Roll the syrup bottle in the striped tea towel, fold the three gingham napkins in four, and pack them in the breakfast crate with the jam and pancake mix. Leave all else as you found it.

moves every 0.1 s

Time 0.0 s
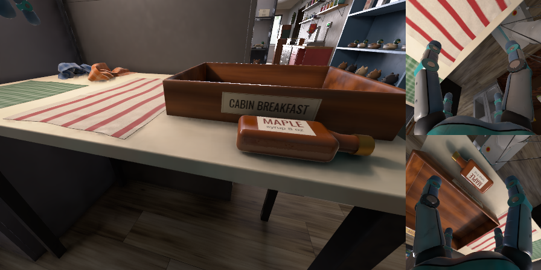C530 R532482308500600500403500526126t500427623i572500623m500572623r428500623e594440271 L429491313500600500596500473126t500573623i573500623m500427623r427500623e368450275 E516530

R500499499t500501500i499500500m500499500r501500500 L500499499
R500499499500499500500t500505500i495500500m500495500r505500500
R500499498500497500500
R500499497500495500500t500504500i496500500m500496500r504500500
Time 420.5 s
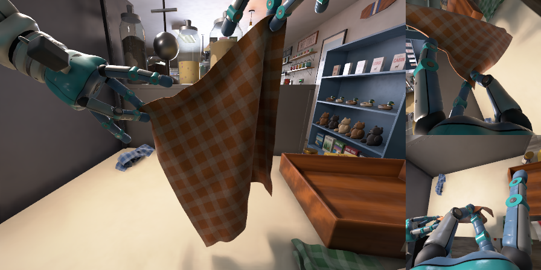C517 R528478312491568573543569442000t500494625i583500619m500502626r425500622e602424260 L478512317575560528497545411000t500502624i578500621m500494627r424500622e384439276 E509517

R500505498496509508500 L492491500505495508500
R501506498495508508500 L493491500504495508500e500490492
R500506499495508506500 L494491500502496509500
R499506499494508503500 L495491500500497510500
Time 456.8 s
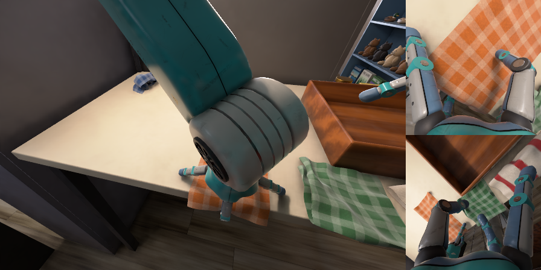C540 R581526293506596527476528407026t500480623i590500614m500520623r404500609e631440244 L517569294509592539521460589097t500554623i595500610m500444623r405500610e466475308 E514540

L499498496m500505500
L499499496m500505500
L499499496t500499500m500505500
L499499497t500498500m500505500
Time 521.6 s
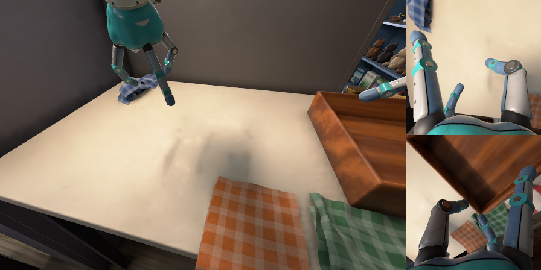C541 R581526293506596527476528407026t500480623i590500614m500520623r404500609e630439243 L477530333496594534586486549058t500536623i590500614m500465623r404500608e416441308 E514540

hold
hold
hold
hold
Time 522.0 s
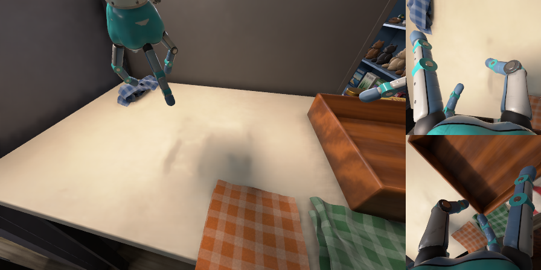C540 R581526293506596527476528407026t500480623i590500614m500520623r404500609e631440244 L477529333496594534586485549058t500536623i590500614m500465623r404500608e416441310 E514540

hold
hold
L494498504499507502500t500498500i506500495m500502500
L489500511497514503500m500503500
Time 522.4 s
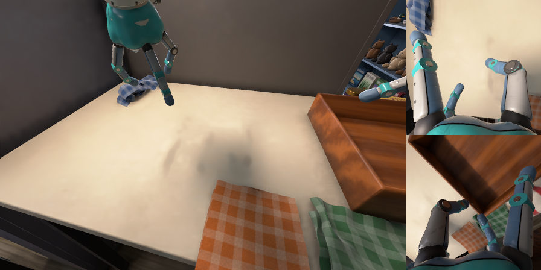C540 R581526293506596527476528407026t500480623i590500614m500520623r404500609e631440244 L476530334497594534588487546057t500536623i591500613m500465623r404500608e416441310 E514540

L486501515496517504500t500493499i504500497m500510498r503500503
L486501514496517504500t500499500i503500497m500502500r500500501
L486501513496517504500t500493498i500500499m500509498r502500502
L486502513496517504500t500500501i502500498m500498501r499500499
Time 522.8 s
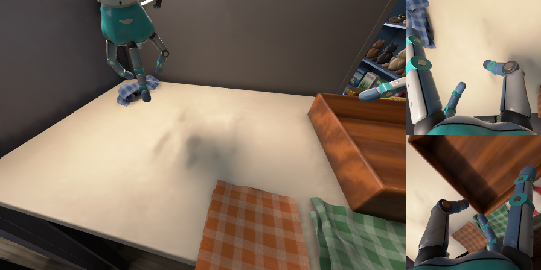C540 R581526293506596527476528407026t500480623i590500614m500520623r404500609e631440244 L471531340499596528597495523047t500531623i595500610m500471622r405500610e410442308 E514540

L487503513496517504500
L487502513496517504500
L487502513496517504500t500501500e496502499
L488503513496517504500r498500498e498503500
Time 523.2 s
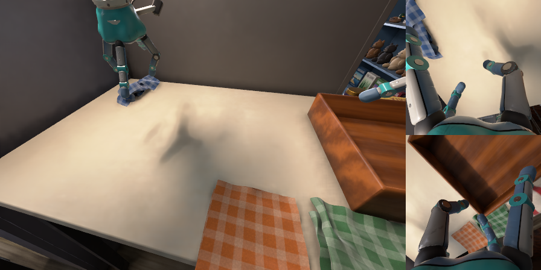C540 R581526293506596527476528407026t500480623i590500614m500520623r404500609e631440244 L465532346499598522600501498048t500531623i597500608m500469623r405500610e408444307 E514540

L488503513496517504500e498505501
L488503512496517504500m500499500e498506501
L488503512497517503500
L488504512497517502500
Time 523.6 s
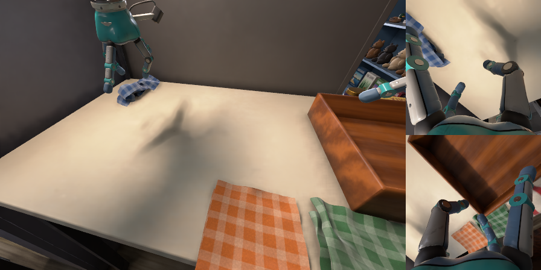C540 R581526293506596527476528407026t500480623i590500614m500520623r404500609e631440244 L460534351498599516596506473049t500531623i597500608m500469623r405500610e407446308 E514540

L488505513497518501500
L488506512497518501500
L488506512497518501500
L489506512496517501500
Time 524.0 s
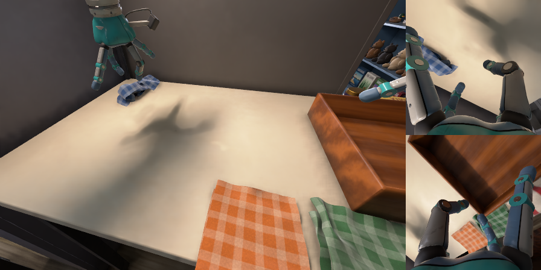C540 R581526293506596527476528407026t500480623i590500614m500520623r404500609e631440244 L455537357500599511586505449050t500531623i597500608m500468623r405500610e405451308 E514540

L489507511496517501500
L489508511497518501500
L489508511497518501500
L489509511497518501500
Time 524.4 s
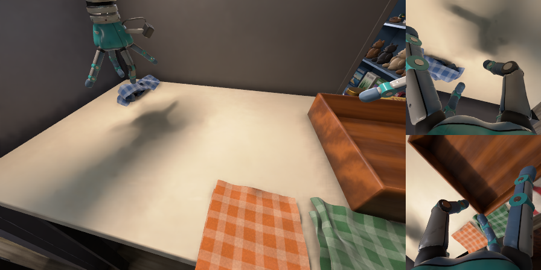C540 R581526293506596527476528407026t500480623i590500614m500520623r404500609e631440244 L450541362501600505570503428050t500531623i597500608m500468623r405500610e406456309 E514540

L489509511496518501500
L490509510497516501500
L494505506498510501500
hold
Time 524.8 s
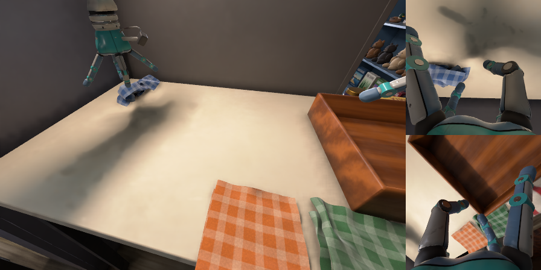C540 R581526293506596527476528407026t500480623i590500614m500520623r404500609e631440244 L446545366500600500552500415050t500531623i597500608m500468623r405500610e408462311 E514540

hold
L500498499
hold
hold
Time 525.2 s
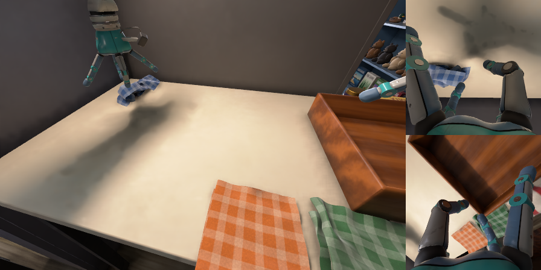C540 R581526293506596527476528407026t500480623i590500614m500520623r404500609e631440244 L446545366500600500552500415050t500531623i597500608m500468623r405500610e409462311 E514540

L500498500
L500498501
hold
hold
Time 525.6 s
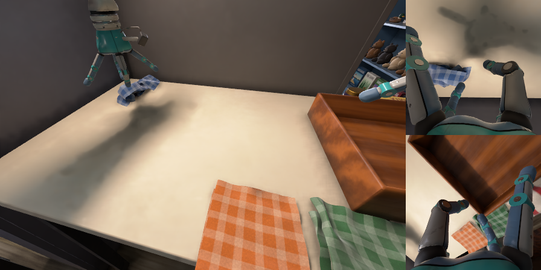C540 R581526293506596527476528407026t500480623i590500614m500520623r404500609e631440244 L447545367500600500552500415050t500531623i597500608m500468623r405500610e409462311 E514540

hold
L493504501500495500500t500492500m500508500
L486509504500490500500t500488500m500512500
L484511505500488500500m500512500
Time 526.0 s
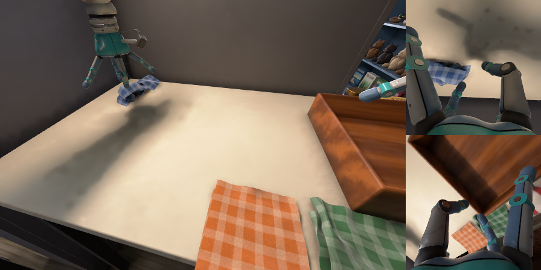C540 R581526293506596527476528407026t500480623i590500614m500520623r404500609e631440244 L444547368500600500558500419039t500525623i597500608m500473623r405500610e408463311 E514540

L485511505501488500500t500496499i499500501m500506499r499500499
L487510504501488500500t500498500m500503500
L488510503500488500500t500496499m500505498
L491509503500488500500t500491497i496500503m500512495r501500500
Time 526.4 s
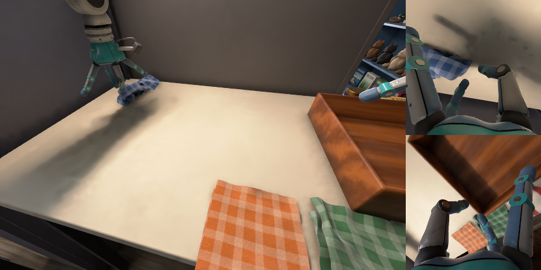C540 R581526293506596527476528407026t500480623i590500614m500520623r404500609e631440244 L438553370500600500572500430026t500520623i596500609m500480623r406500610e408467311 E514540

L493509503500488500500t500498499i500500499m500503499r498500498
L496509502500491500500t500502501i501500499m500498502r497500497
L497508501500495500500m500494503r498500498
L498507501500497500500i501500500r498500498
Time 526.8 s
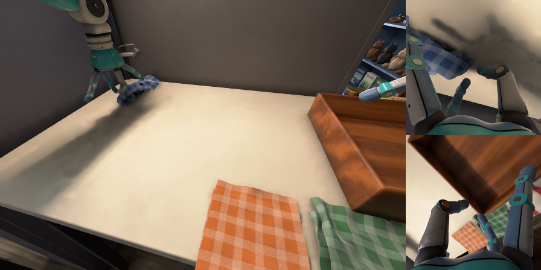C540 R581526293506596527476528407026t500480623i590500614m500520623r404500609e631440244 L436557371500600500580500441022t500518623i596500608m500483623r407500612e409470311 E514540

L498508501500498500500i501500500
L498508501500498500500r498500498
L498507501501497500500r498500498
L499506501501497500500r498500498
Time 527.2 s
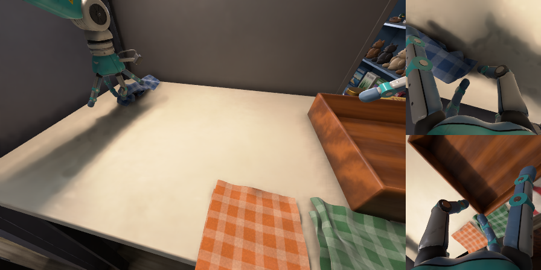C540 R581526293506596527476528407026t500480623i590500614m500520623r404500609e631440244 L435561372500600500583500444024t500519623i596500609m500481623r409500613e410473311 E514540

L499506500500497500500
L499506500500497500500
L500505501500498500500r496500497
L500502500
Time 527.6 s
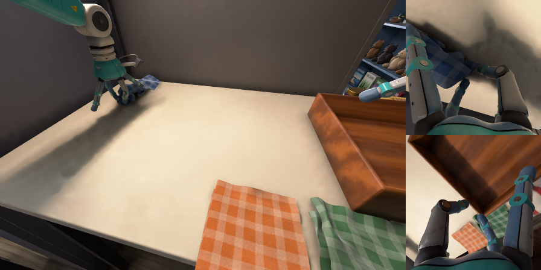C540 R581526293506596527476528407026t500480623i590500614m500520623r404500609e631440244 L435564372500600500585500447024t500519623i595500609m500481623r410500614e412476312 E514540

L500500499500499500500
Lr497500497
Lr497500497
Lr497500497
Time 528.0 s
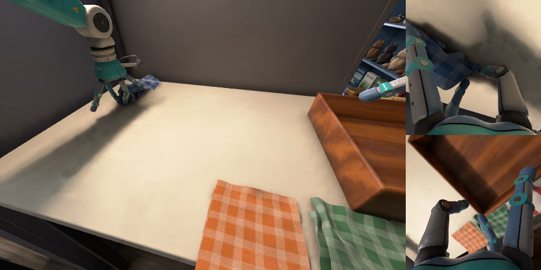C540 R581526293506596527476528407026t500480623i590500614m500520623r404500609e631440244 L435564372500600500585500448024t500519623i595500609m500481623r407500612e412476312 E514540

L499500500r498500498
L499502501
L499503501
L499502501r498500498
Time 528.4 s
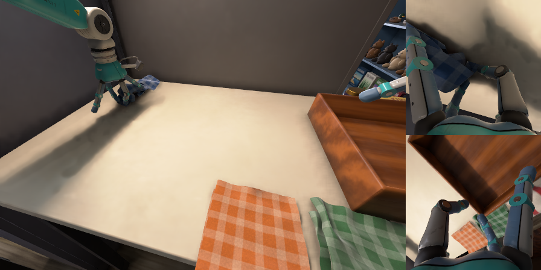C540 R581526293506596527476528407026t500480623i590500614m500520623r404500609e631440244 L435566373500600500585500448024t500519623i595500609m500481623r408500612e413478312 E514540

Lr498500498
L499500500r498500498
L500500501
L500500501
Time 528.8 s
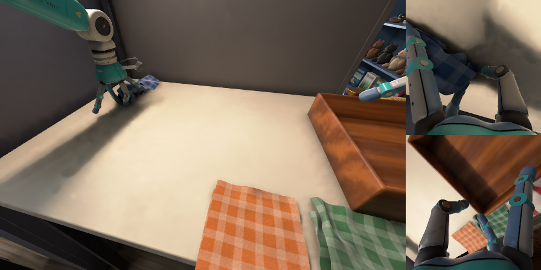C540 R581526293506596527476528407026t500480623i590500614m500520623r404500609e631440244 L435566373500600500585500448024t500519623i595500609m500481623r410500614e414479312 E514540

Lr496500497
hold
hold
Lr497500497
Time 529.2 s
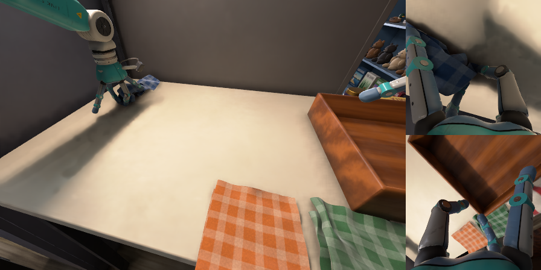C540 R581526293506596527476528407026t500480623i590500614m500520623r404500609e631440244 L435567373500600500585500448024t500519623i595500609m500481623r407500612e414479312 E514540

L500500500r497500497
Lr497500497
L500501499r498500498
L499501499
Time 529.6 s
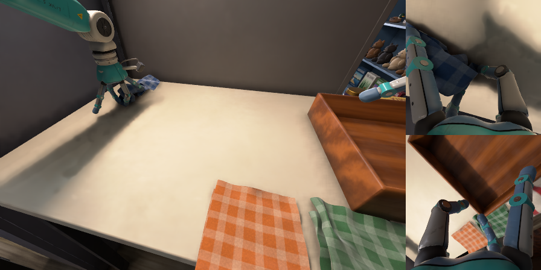C540 R581526293506596527476528407026t500480623i590500614m500520623r404500609e631440244 L435567374500600500585500448024t500519623i595500609m500481623r407500612e415480312 E514540

L499501499
Lr496500496
Lt500501500
Lm500499501
hold
L500501498
hold
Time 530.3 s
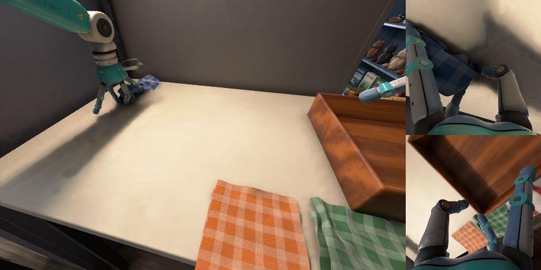C540 R581526293506596527476528407026t500480623i590500614m500520623r404500609e631440244 L435567374500600500585500448024t500519623i595500609m500481623r408500612e415480312 E514540

Lt500501501
Lt500496501i501500499m500504501
hold
Lt500495500m500505500
Lt500494500m500506500
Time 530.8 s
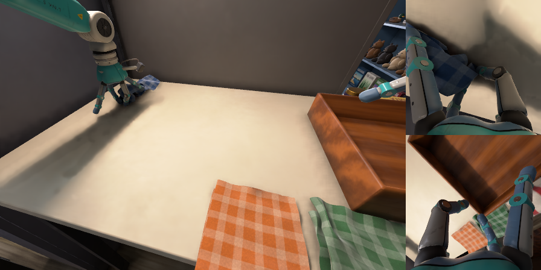C540 R581526293506596527476528407026t500480623i590500614m500520623r404500609e631440244 L435567374500600500585500448017t500515623i595500610m500485623r408500612e415480312 E514540

Lt500494500m500505500
L499501499t500495500m500505500
Lt500494500m500506500
Lt500494500m500506500
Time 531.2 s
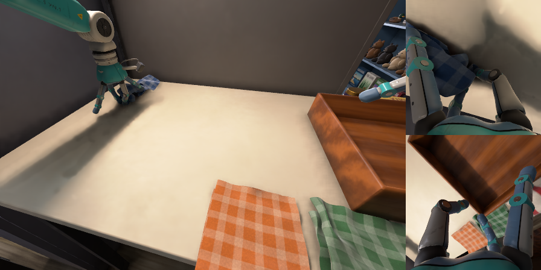C540 R581526293506596527476528407026t500480623i590500614m500520623r404500609e631440244 L435567374500600500585500448006t500509623i595500610m500490623r408500612e415480312 E514540

L500501498t500494500m500506500
Lt500494500m500506500
Lt500493499m500504500
Lt500492496i501500499m500510495
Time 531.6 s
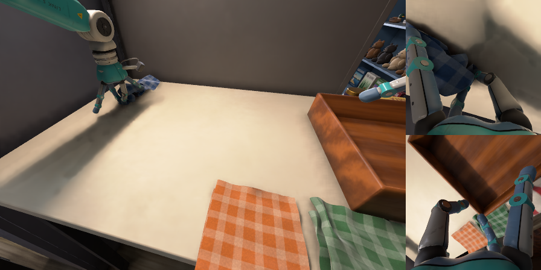C540 R581526293506596527476528407026t500480623i590500614m500520623r404500609e631440244 L435567374500600500585500448000t500506625i595500610m500492625r408500612e415479312 E514540

L499502498t500486492i498500501m500519489r499500499
Lt500481488i496500504m500527483r502500501
Li494500505m500526484r504500503
L499501499i495500504r504500503
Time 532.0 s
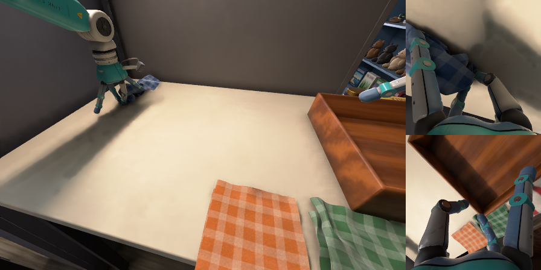C540 R581526293506596527476528407026t500480623i590500614m500520623r404500609e631440244 L435567374500600500585500448000t500505625i591500613m500493625r412500615e414479312 E514540

L499501499i495500504r503500502
hold
Li497500502
Lr499500499
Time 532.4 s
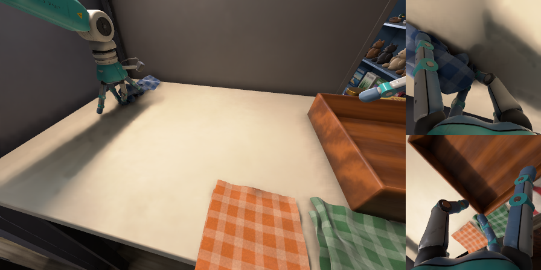C540 R581526293506596527476528407026t500480623i590500614m500520623r404500609e631440244 L435566374500600500585500448000t500506625i585500617m500493625r418500619e415479312 E514540

hold
Li498500501
hold
Li498500501
Li497500502
Li497500502
hold
Li499500500
hold
L499500498
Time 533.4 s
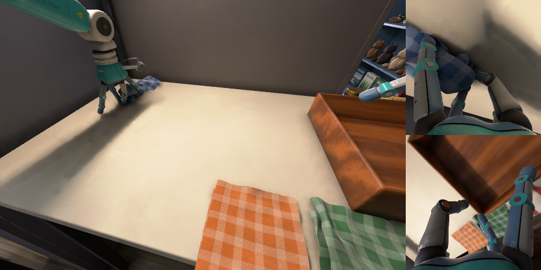C540 R581526293506596527476528407026t500480623i590500614m500520623r404500609e631440244 L435566374500600500585500448000t500506625i581500620m500493625r420500620e415479312 E514540

L499498498i497500501
L499495498i496500502
L500491498i496500502
L501489498i496500502
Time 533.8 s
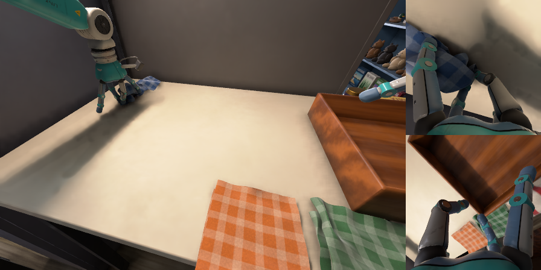C540 R581526293506596527476528407026t500480623i590500614m500520623r404500609e631440244 L435565373500600500585500448000t500506625i578500621m500493625r420500620e413478312 E514540

L501488498
L501487497
L502486496501501499500
L503485495502501499500
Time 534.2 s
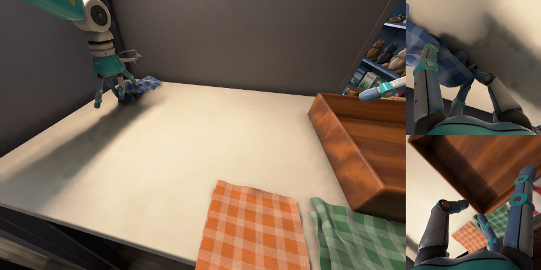C540 R581526293506596527476528407026t500480623i590500614m500520623r404500609e631440244 L435560372500600501585500447000t500506625i575500622m500493625r420500620e410473311 E514540

L504485494502500499500
L505484494502500499500
L506482493502500500500
L507481491502500500500
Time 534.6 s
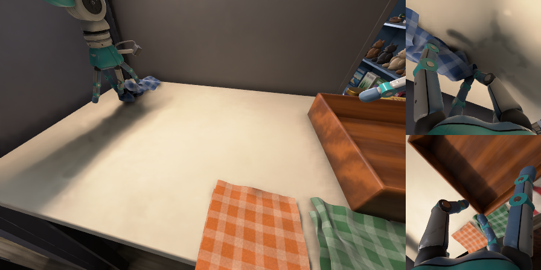C540 R581526293506596527476528407026t500480623i590500614m500520623r404500609e631440244 L438554370501600504585501447000t500506625i575500622m500493625r420500620e406467310 E514540

L508480490502500499500
L509479490502500499500
L510478489502500499500
L510479490502500500500
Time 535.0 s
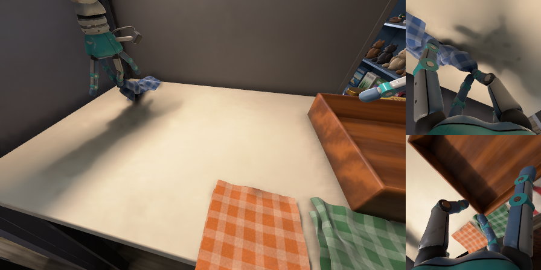C540 R581526293506596527476528407026t500480623i590500614m500520623r404500609e631440244 L441545366502600507585502447000t500506625i575500622m500493625r420500620e402460308 E514540

L506487493
hold
hold
hold
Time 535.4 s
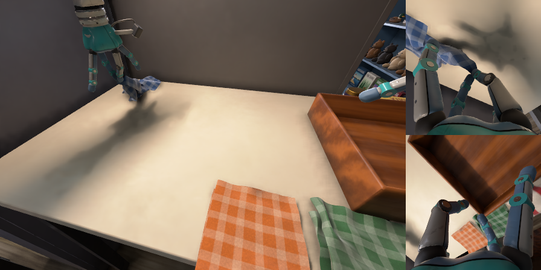C540 R581526293506596527476528407026t500480623i590500614m500520623r404500609e631440244 L443542365502600508585503447000t500506625i575500622m500493625r420500620e401457308 E514540

hold
hold
L501497498501500499500
L508492495502502499500
L515486492504504500500
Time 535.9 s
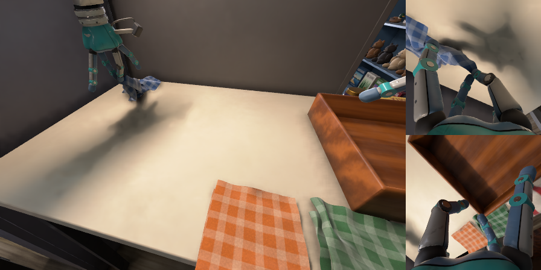C540 R581526293506596527476528407026t500480623i590500614m500520623r404500609e631440244 L444541364503600509584503446000t500506625i575500622m500493625r420500620e401457307 E514540

L519483490504506500500
L519483489504506499500e501486498
L518483489504505499500
L518483489504505499500
